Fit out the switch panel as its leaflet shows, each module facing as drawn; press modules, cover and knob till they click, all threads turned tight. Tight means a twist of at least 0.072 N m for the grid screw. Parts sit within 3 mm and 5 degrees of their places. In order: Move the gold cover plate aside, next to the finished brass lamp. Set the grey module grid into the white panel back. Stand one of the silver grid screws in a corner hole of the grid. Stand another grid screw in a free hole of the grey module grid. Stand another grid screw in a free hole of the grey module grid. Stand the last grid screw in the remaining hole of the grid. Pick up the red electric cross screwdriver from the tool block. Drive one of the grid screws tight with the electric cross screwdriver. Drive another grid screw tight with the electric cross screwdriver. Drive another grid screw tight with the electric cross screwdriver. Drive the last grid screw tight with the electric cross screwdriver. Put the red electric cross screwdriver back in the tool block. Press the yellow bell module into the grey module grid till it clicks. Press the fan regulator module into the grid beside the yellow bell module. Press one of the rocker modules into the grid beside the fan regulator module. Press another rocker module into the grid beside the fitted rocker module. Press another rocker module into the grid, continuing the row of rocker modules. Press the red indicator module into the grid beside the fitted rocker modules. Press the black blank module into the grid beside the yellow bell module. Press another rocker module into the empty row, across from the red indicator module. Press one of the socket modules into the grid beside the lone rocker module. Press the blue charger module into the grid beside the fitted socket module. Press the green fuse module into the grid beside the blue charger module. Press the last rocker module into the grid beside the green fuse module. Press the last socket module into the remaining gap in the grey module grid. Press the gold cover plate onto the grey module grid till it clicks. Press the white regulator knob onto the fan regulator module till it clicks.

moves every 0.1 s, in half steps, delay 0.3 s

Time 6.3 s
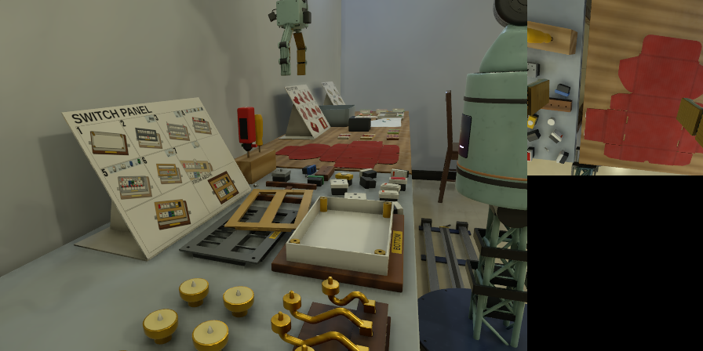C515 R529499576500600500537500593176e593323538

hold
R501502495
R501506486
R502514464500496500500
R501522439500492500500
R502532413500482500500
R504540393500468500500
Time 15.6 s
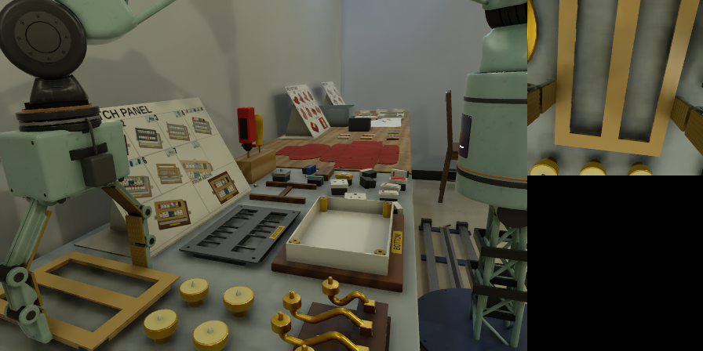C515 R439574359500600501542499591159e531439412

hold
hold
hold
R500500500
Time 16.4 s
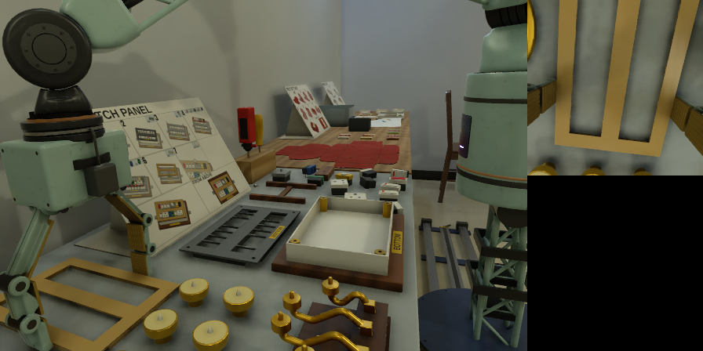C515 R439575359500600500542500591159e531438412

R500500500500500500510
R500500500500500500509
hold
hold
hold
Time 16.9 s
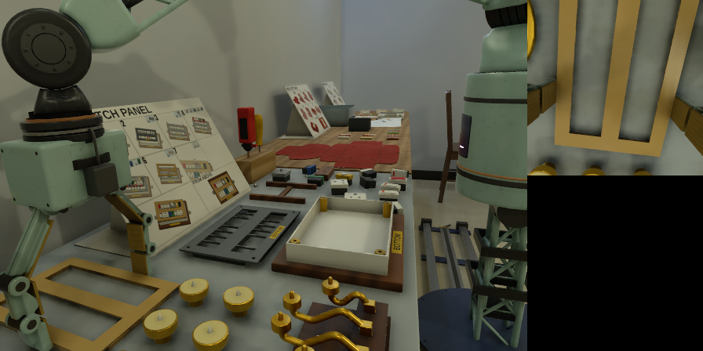C515 R439575359500600500542500591159e531439412

R500496500
R500486500
R507466508500496500500
R518446519500490500500
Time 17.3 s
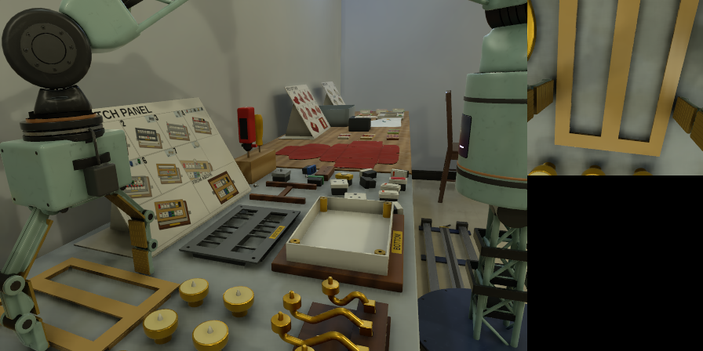C515 R439575359500600500542500591168e531439412

R535442540500474500500
R553458559500454500500
R566476573501440497500
R574482582502430496500
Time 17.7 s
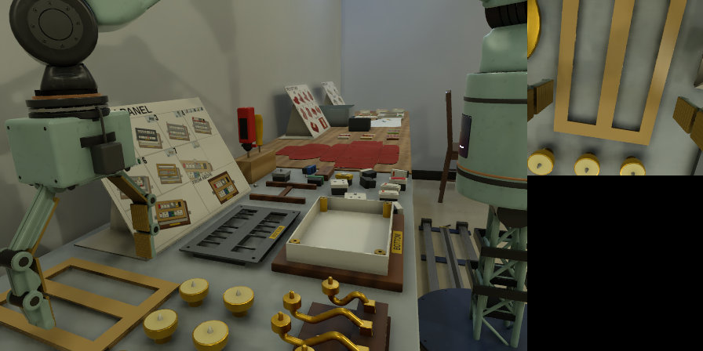C515 R441567361499600500537501593168e532429413

R577486587502424496500
R579488591504422495500
R578490589504422495500
R577490587504424495500
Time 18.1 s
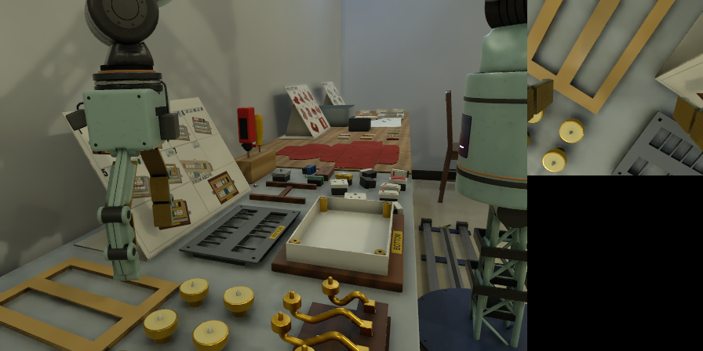C515 R458562380498600499484501599168e537398422

R575492588504426495497
R576494585504426495500
R574500582504430495500
R562518570504446495500
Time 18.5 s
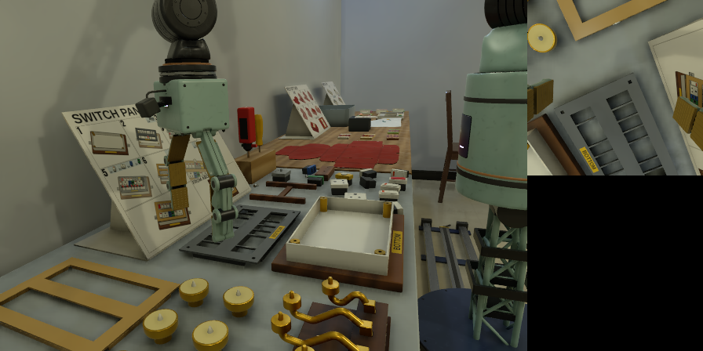C515 R472560396498600499438500578168e540385429

R546534554504466495500
R525540531504484495500
R510532513
R501522502
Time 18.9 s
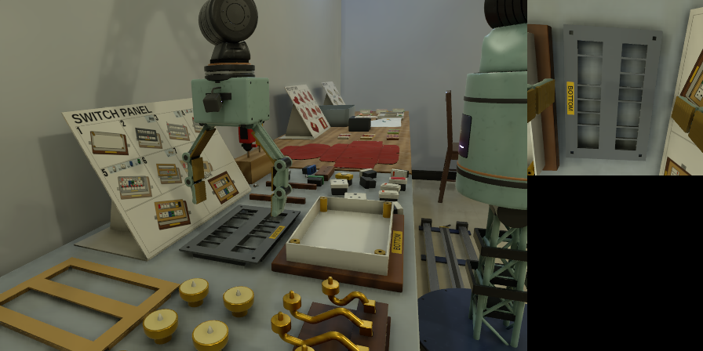C515 R487561412498600499410499543165e543375437

R500514500
hold
R500502500500500500500
hold
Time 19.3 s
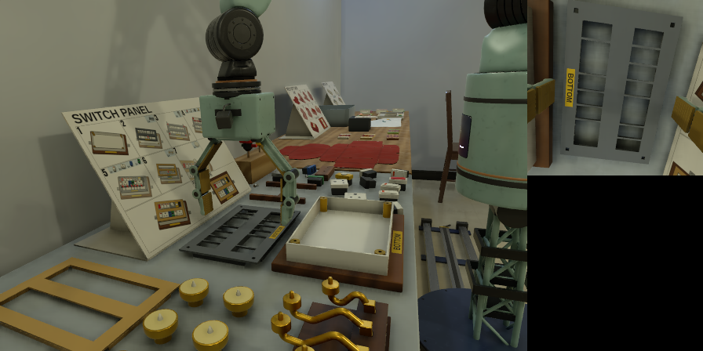C515 R489567415500600500408500539165e541378437

R500500500
R500502500
R500512500
R502524499
R502528499
R500522500500498500486
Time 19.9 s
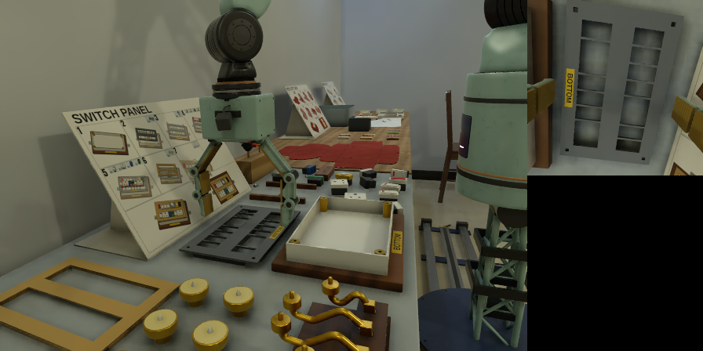C515 R489568415500600500408500539165e540379437

R500510500
hold
R500500500
hold
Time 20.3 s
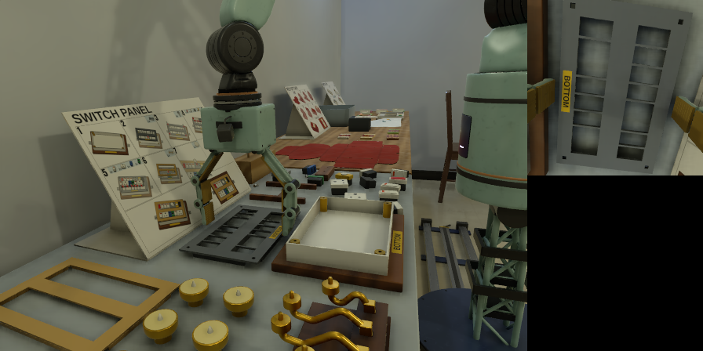C515 R489573415500600500408500539165e538383436

hold
R500498500500500500494
R500492500
R500480500
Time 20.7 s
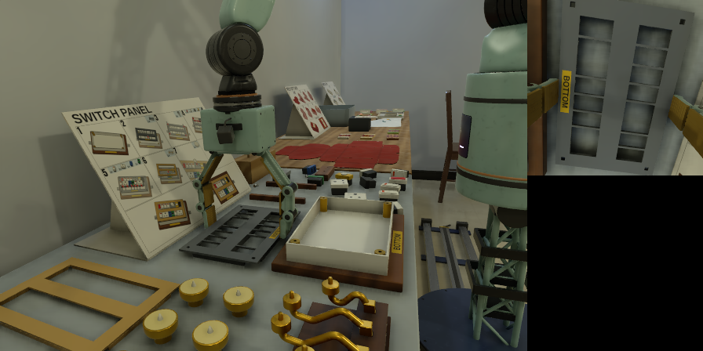C515 R489573415500600500408500538155e538383436

R500456500
R503434498
R527418491500500500500
R557416483
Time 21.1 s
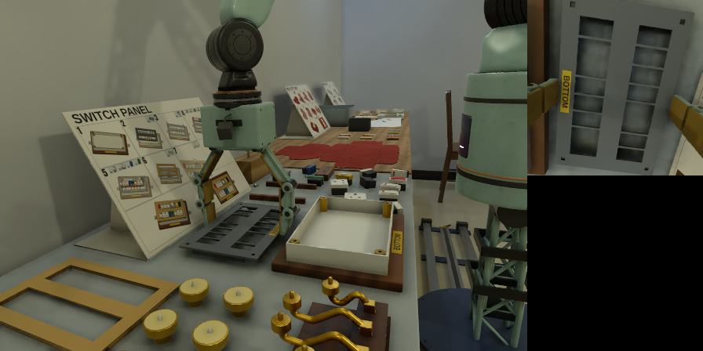C515 R489571415500600500408500538155e539382436

R586434473
R605456466501498497500
R613478464
R618486463501498495500
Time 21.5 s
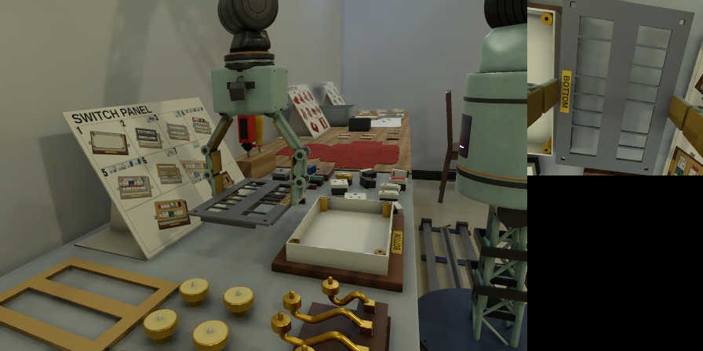C515 R500552412498600499408499538155e552364436

R616498464501498495500
R608512467
R581532476500498496500
R549548485
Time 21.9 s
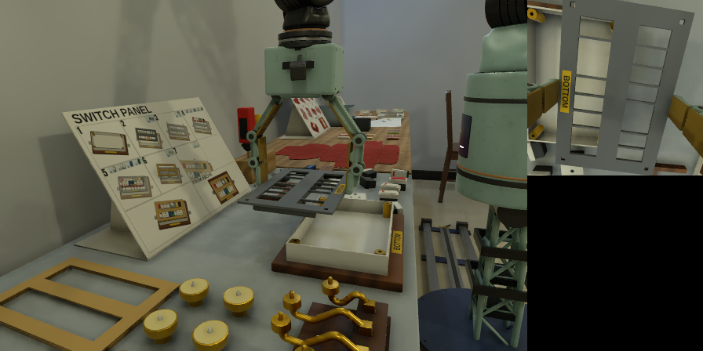C515 R521549405498600500407498538155e561356430

R521544492
R508528498
R502516499
R500512500
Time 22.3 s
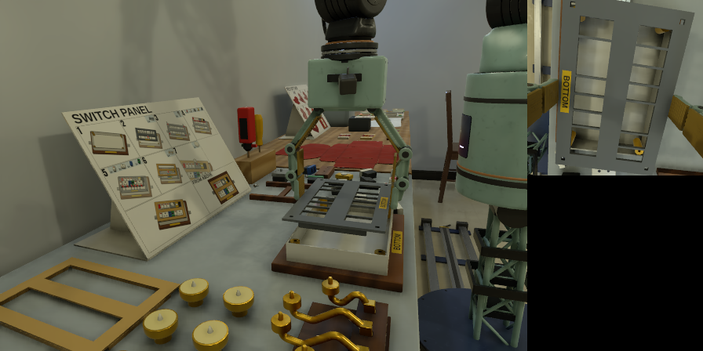C515 R536556400499600500407499537155e566357421

hold
hold
hold
R500510500
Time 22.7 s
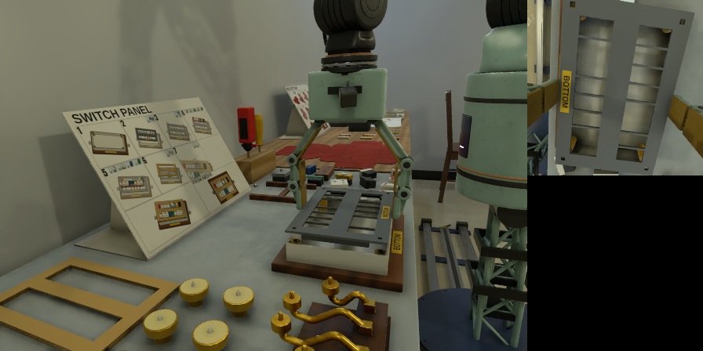C515 R537559400500600500407500537155e564361419

R499520498
R499522498
R500516500
R500508500500500500500
hold
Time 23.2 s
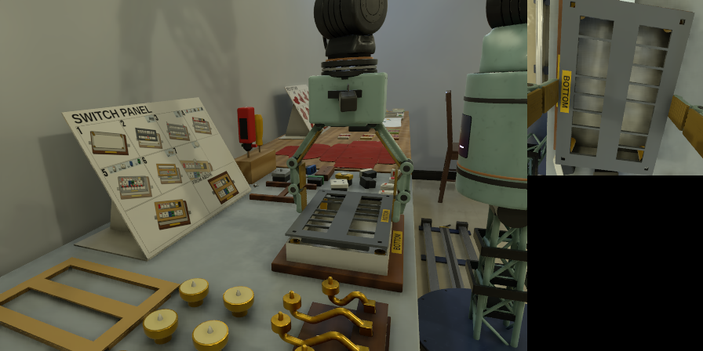C515 R537562400500600500407500537155e563363418

hold
hold
R500502500500500500510
hold
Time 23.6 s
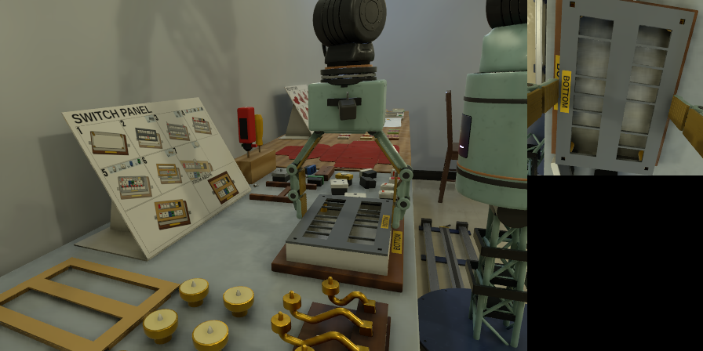C515 R537564400500600501407500537155e562365417

hold
hold
R500498500
R500490500
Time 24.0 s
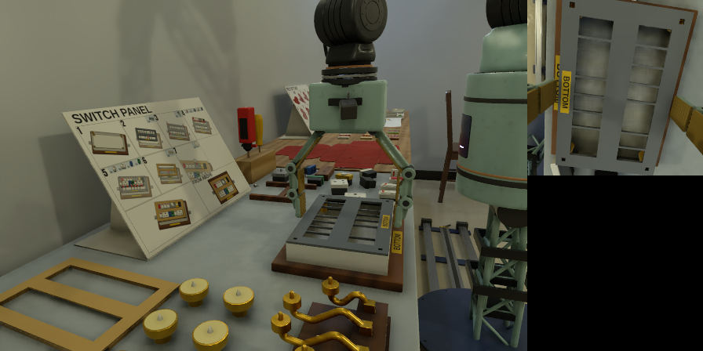C515 R537564400500600500407500536166e561365417

R499476503500500500488
R498454513500506500500
R494440529502518499472
R489456560501544497500
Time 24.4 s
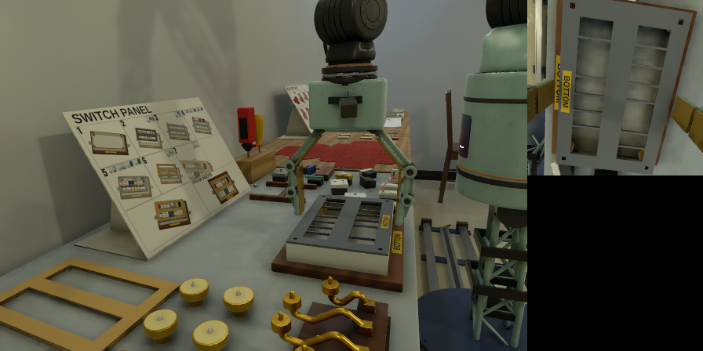C515 R537562400500600500407500536166e563363418

R485484585501566497476
R482502592502578499500
R487504584503580498483
R487504580504580500500
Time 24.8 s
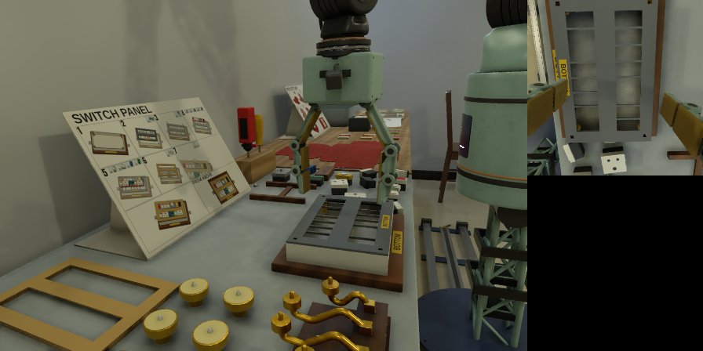C515 R535553409500600500417500556134e565356425

R484506579504578500483
R483504577504578500500
R478504578504580500483
R476504577504580500500
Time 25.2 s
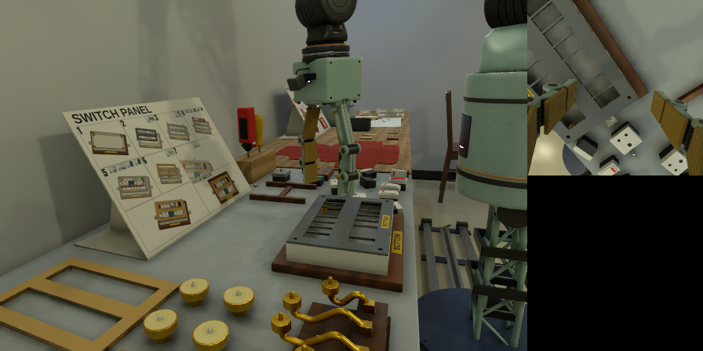C515 R532553427501600500463500593108e558355438

R472502575504578500483
R466502573507578500500
R463502571507580500483
R460504570505580501500
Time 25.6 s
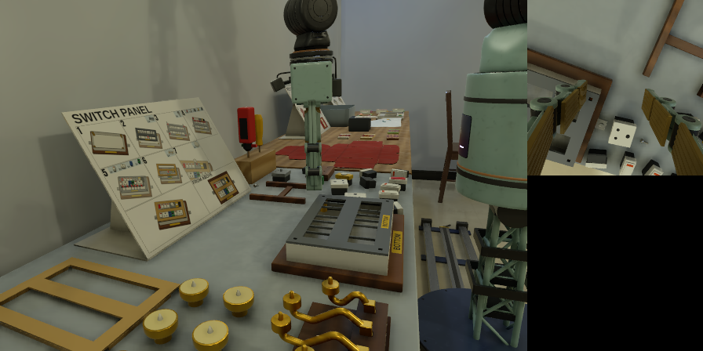C515 R527554444502600501522499598082e553355451

R457504569505578501483
R456502568506578503500
R455502566506580503484
R451502563506580503500
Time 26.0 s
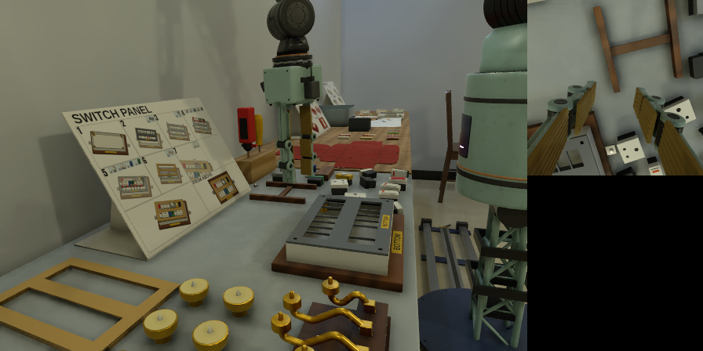C515 R519555459503600502573496568056e548356463

R450504564506578503483
R449504563506578503500
R449504563508580505491
R445504565508580505500
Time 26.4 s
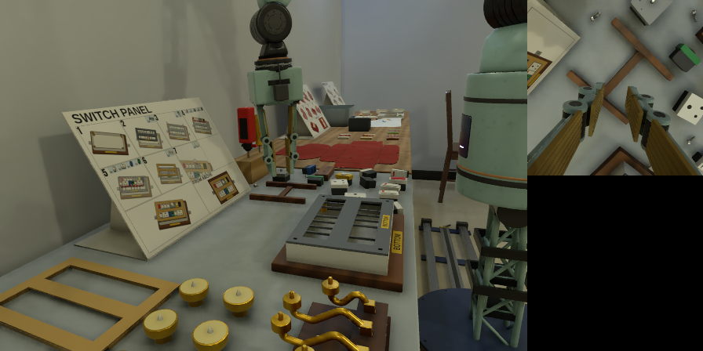C515 R508556474505600503600495508025e543360477

R444506566508576505500
R448526558506558503500
R461544544505538504500
R477546525503520505500
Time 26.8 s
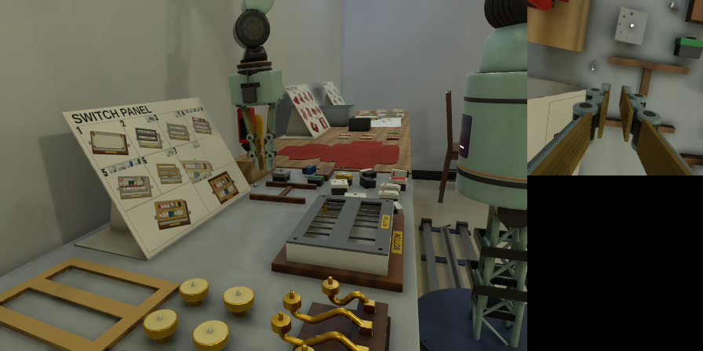C515 R497556486505600504591497458016e540363484

R491534508
R499520498502500503500
R501514497
hold
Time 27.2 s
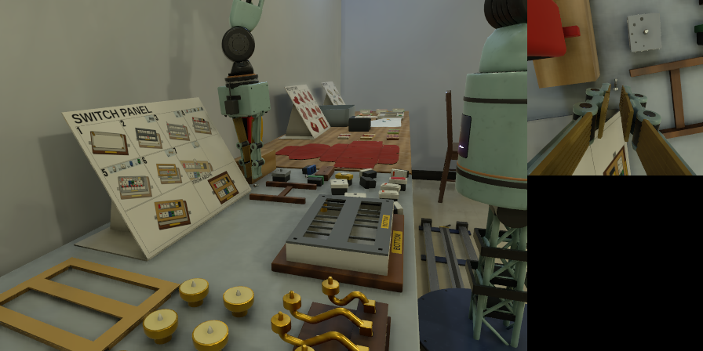C515 R490564495506600504577499436016e534371491

hold
hold
R502504499500490500500
R502510499500482500500
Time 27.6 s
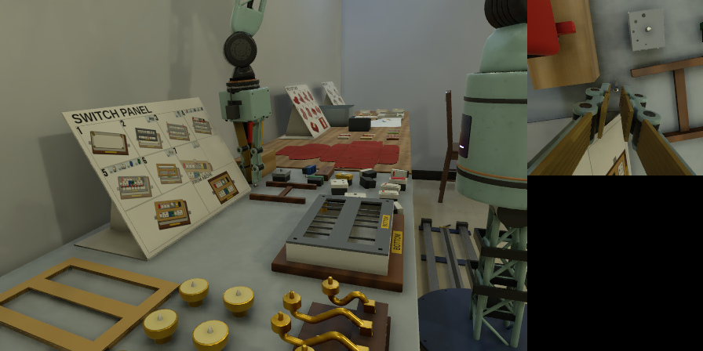C515 R490567494505600505577500436016e532373491

R502518499500484500500
R502520499500488500500
R500518500500492500500
R500512500500496500491
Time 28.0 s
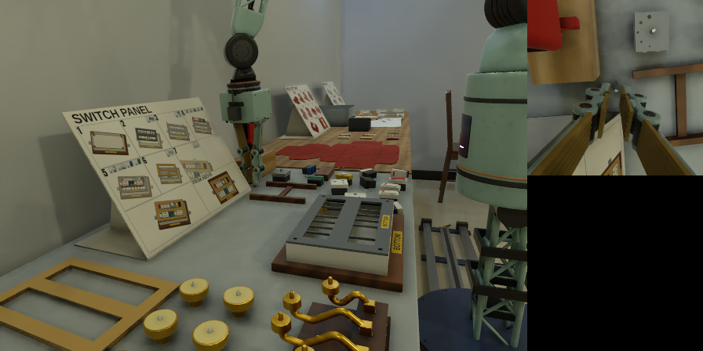C515 R491568494504600505582500442016e532374491

hold
hold
hold
hold
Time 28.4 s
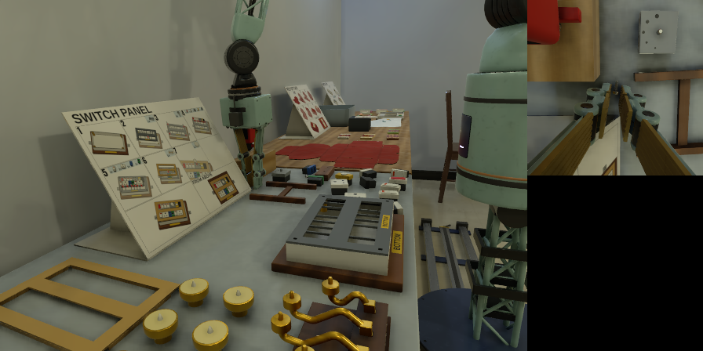C515 R491571494504600506585500447009e530377490

R500492500500500500497
R502482499
R510466494
R523456484500498500500
R542466457500492500500
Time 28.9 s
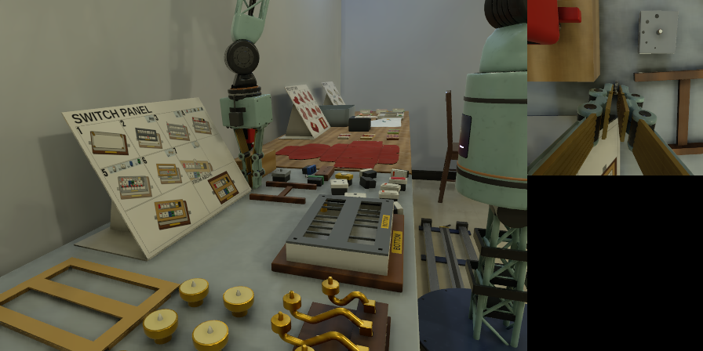C515 R491571494504600506585500447008e530376490

R556486425502488499500
R541498399502486499500
R516498386501486497500
R493498386498486497500
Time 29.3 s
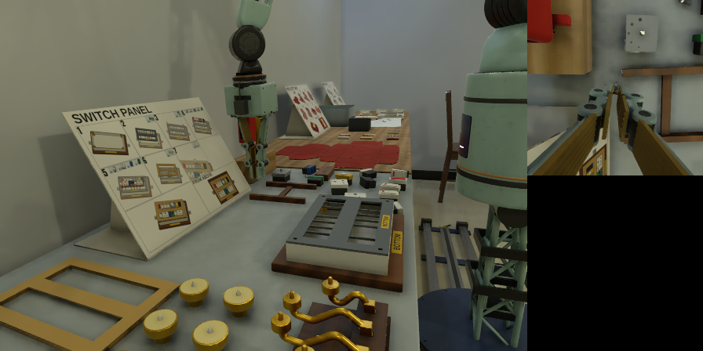C515 R496563490503600505586500449008e535369487

R480502391498488497500
R478510415499490498500
R483522443497494499500
R490526471
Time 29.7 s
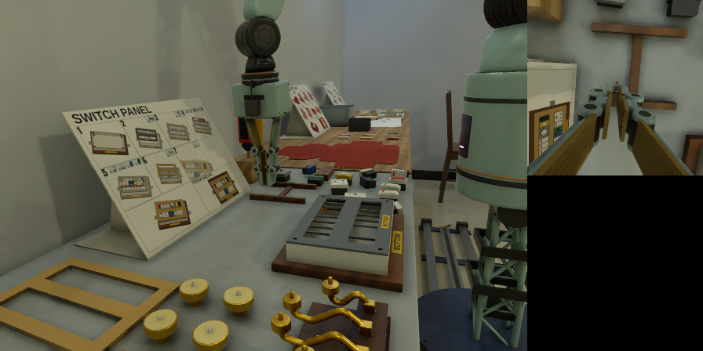C515 R500562464502600507591501459008e539368465

R497522490
R497516499
R499510503
hold
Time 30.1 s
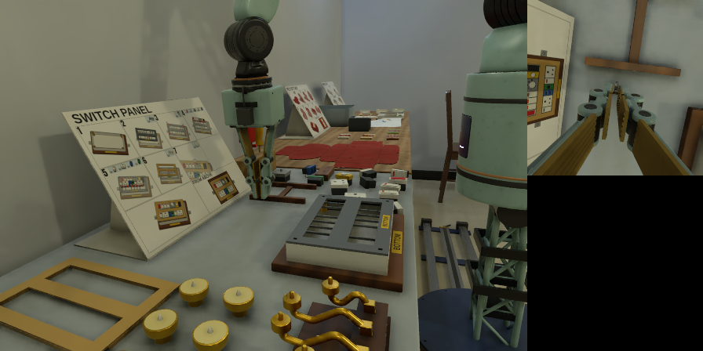C515 R497566454503600508593500462008e537372459

R500502500
hold
hold
R500506500500498500500
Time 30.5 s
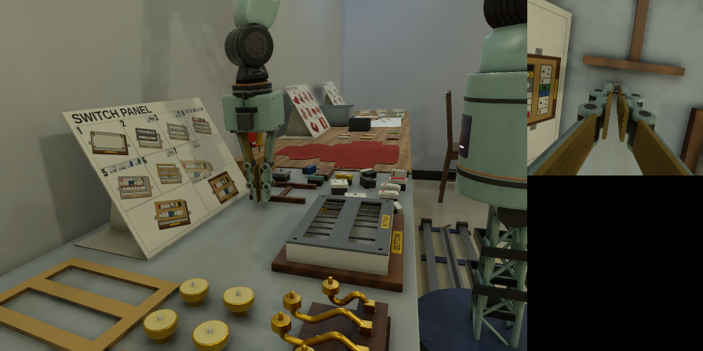C515 R497568454503600507593500462008e536374459

R500512500
R500516500
R500514500503500501509
hold
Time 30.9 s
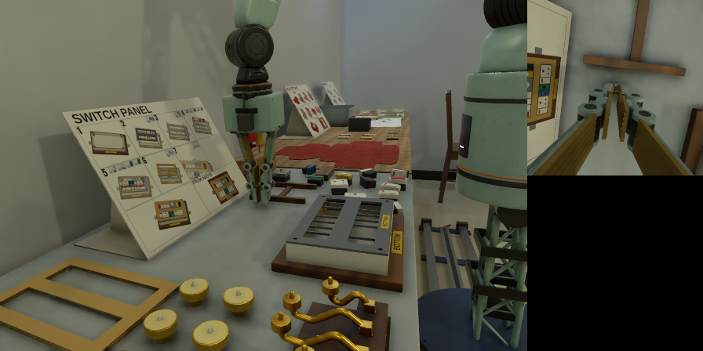C515 R497569454503600506593500463008e536374459

R499502498500500500500
hold
R500500500
R500488500
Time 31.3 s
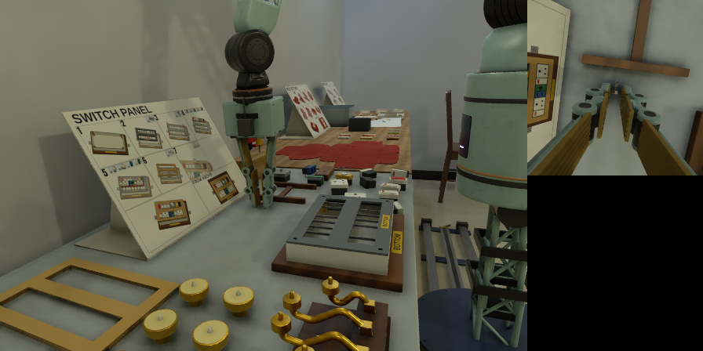C515 R497571454503600508593500463017e535376458

R500476500502500499500
R501468497513500495500
R499472494528500488500
R495482491543500482500
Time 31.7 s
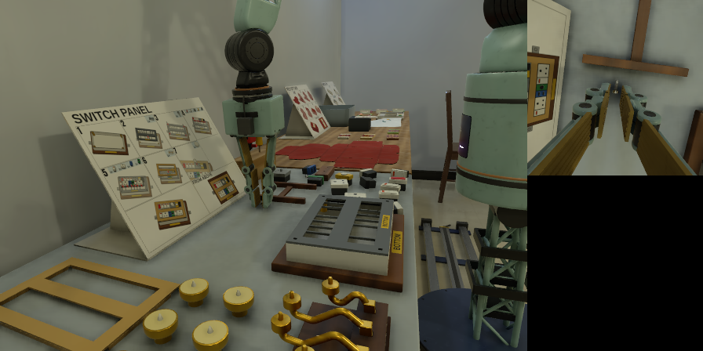C515 R497570454503600507593500463017e535376458

R496490493555500479500
R497496495560500479500
R498496497561500478500
R499498498560500479500
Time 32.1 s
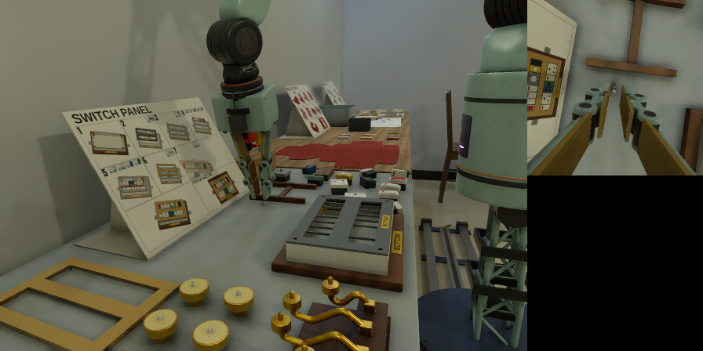C515 R496564453514594532593499463017e536381445

R501502502553498480500
R505504504543498486500
R503512505525498492500
R503516501
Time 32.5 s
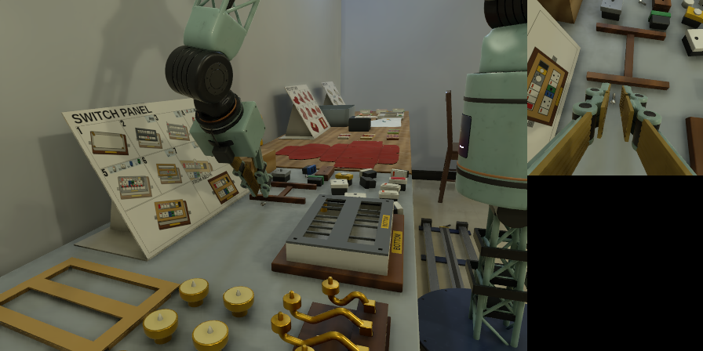C515 R496564452526575561592499462017e533399430

R501510502
hold
hold
R500508500
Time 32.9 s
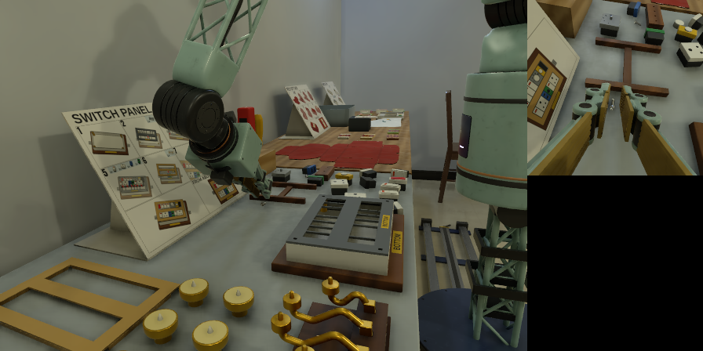C515 R496566453530563572593499462017e531415422

R499516503500502500500
R499520503
R498520501
R500514500
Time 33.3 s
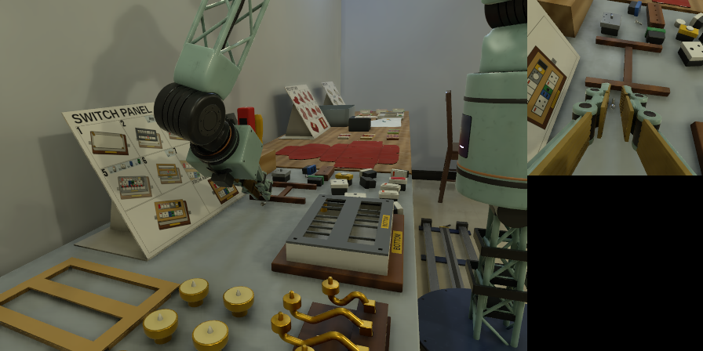C515 R496567453530563572593500462017e531415422

R500508500501500502490
hold
hold
R500500500
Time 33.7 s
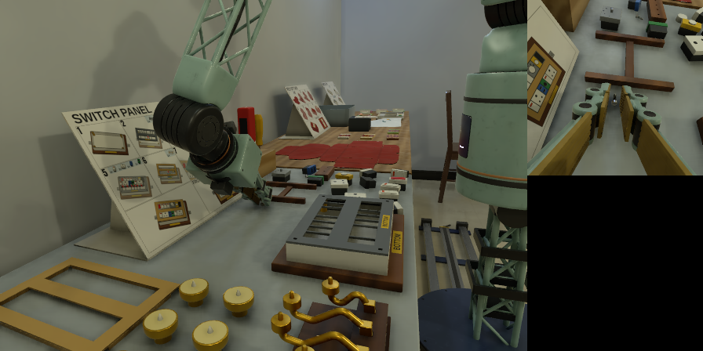C515 R496570453530563572592500461017e529419422

hold
R500492500
R501480497497500499497
R501460486494498497500
R503446470488494491500
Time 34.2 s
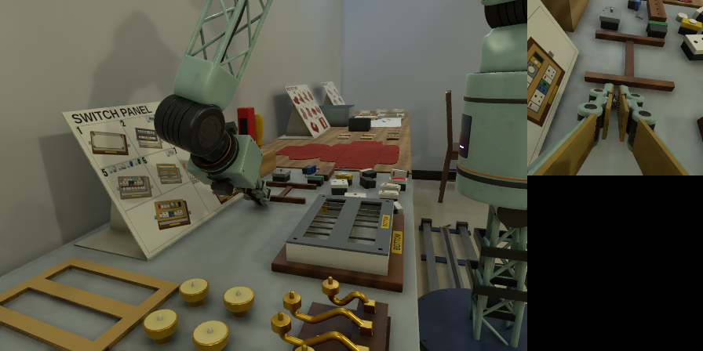C515 R496570453530563572592500461008e529419422

R507446445473484479500
R510456427457474467500
R511468419447468461500
R512476418443466462500
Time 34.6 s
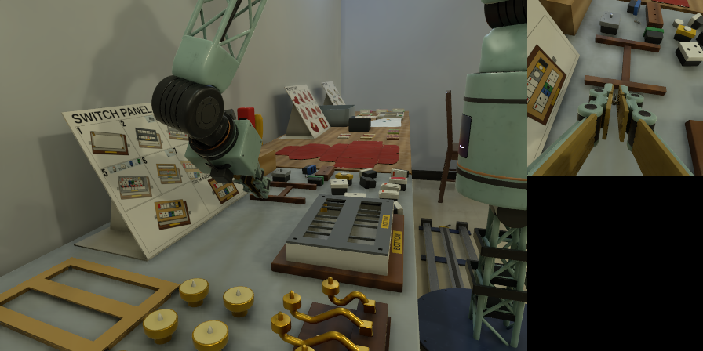C515 R497561449530566569594493465007e533408422

R512482418442466465500
R510482418441464467500
R510482418440462473500
R511482419439462475500
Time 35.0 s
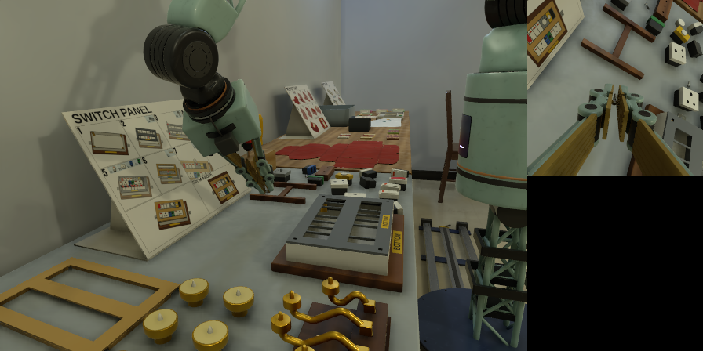C515 R499555434534578553593465493007e537398424

R512484421438462478500
R508486423438462481500
R511486424438460485500
R510486422438460490500
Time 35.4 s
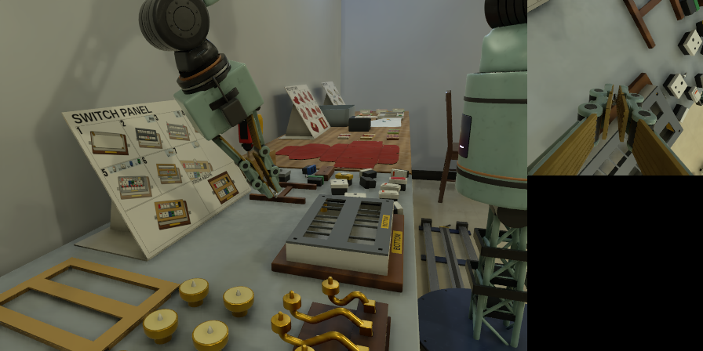C515 R502551416539587530580452537007e539390427

R512490421438462493500
R511496419440464496500
R508510428450472497500
R508528439464482498500
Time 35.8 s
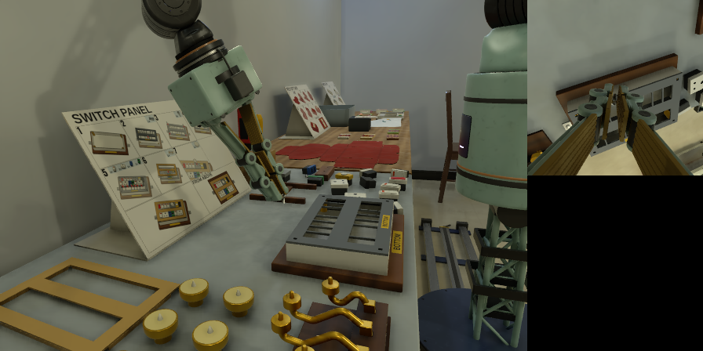C515 R504548400543590505557469576007e540385431

R505536462478492499500
R503530482
R500522496
R498516501
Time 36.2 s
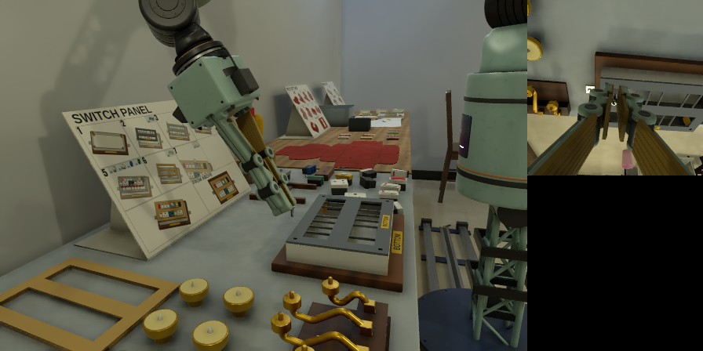C515 R506551384547587484537497593007e537389430

hold
hold
hold
R500502500499500498500
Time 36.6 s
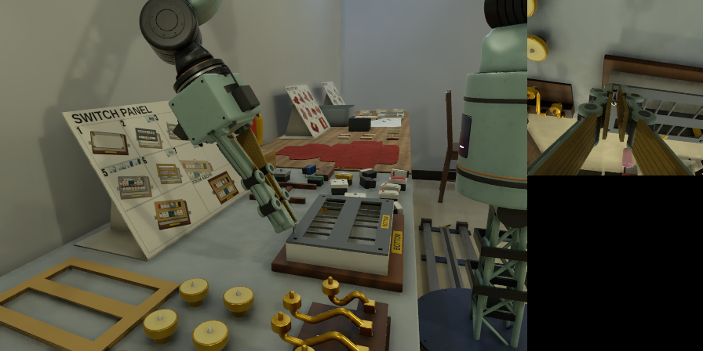C515 R506555383547586482537500593007e536392430

R500504500496498489500
R500506500492500482500
R498510501494500485500
R500508500
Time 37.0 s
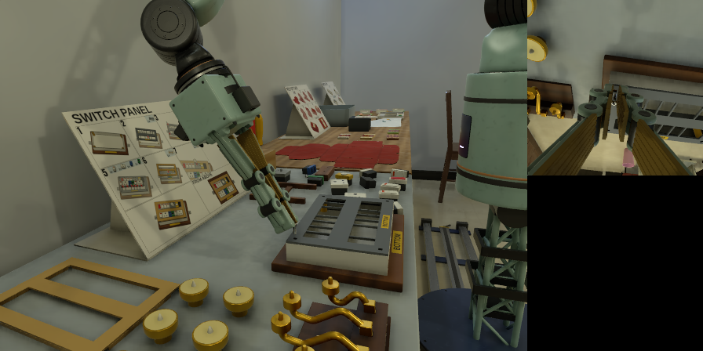C515 R506555383547586481537500593007e536392431

R502508499
R501510502
R500510500
R500510500
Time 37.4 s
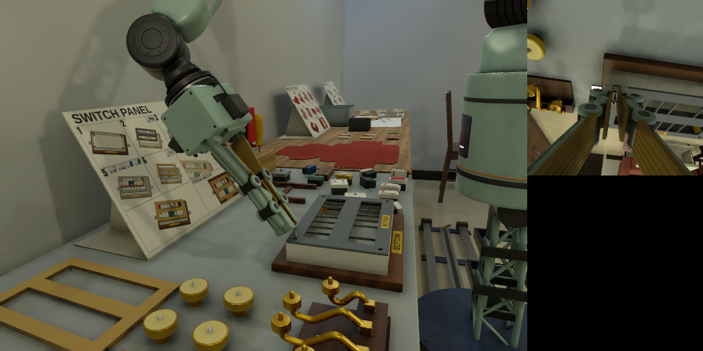C515 R506556383555581479536500593007e532400432

R500500500500500500500
R500500500
hold
hold
